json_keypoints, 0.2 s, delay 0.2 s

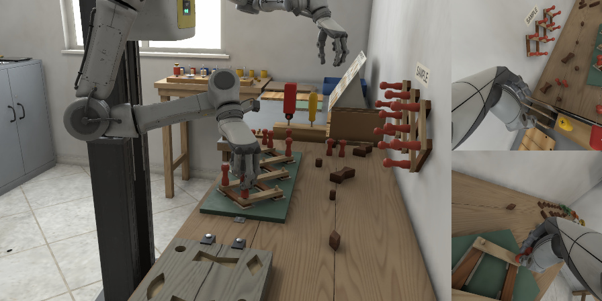R 333 -361 900, -1 -9 -100, 50 -86 7, 3, tips 17 41 134, 25 60 134, 7 61 135, -12 47 60. L 562 249 1108, 0 0 -100, -71 71 0, 46, tips 13 -20 134, 26 -82 135, 6 -81 135, -11 -43 71. Camera 413 -1218 1275, -14 94 -33, 99 14 0
{"right": {"points": [334.7, -350.1, 1019.6, 327.2, -351.1, 899.3, 338.8, -371.1, 901.0], "thumb": [17.0, 40.7, 133.5], "index": [25.3, 59.6, 134.2], "middle": [6.7, 60.6, 134.6], "ring": [-11.5, 46.7, 60.4]}, "left": {"points": [561.5, 249.2, 1227.6, 538.4, 272.4, 1107.6, 584.7, 225.8, 1107.7], "thumb": [13.5, -19.6, 134.0], "index": [25.6, -81.7, 135.1], "middle": [6.4, -81.3, 135.3], "ring": [-10.8, -43.5, 71.3]}}

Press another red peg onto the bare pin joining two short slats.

{"right": {"points": [334.6, -349.9, 1004.1, 327.7, -352.1, 883.9, 337.7, -369.4, 885.4], "thumb": [15.0, 57.7, 127.5], "index": [24.1, 51.8, 131.3], "middle": [5.9, 52.8, 130.6], "ring": [-11.1, 46.0, 60.8]}, "left": {"points": [561.5, 249.1, 1227.7, 538.5, 272.3, 1107.7, 584.7, 225.9, 1107.7], "thumb": [13.4, -19.8, 134.0], "index": [25.6, -81.9, 135.2], "middle": [6.4, -81.1, 135.2], "ring": [-10.8, -43.5, 70.6]}}
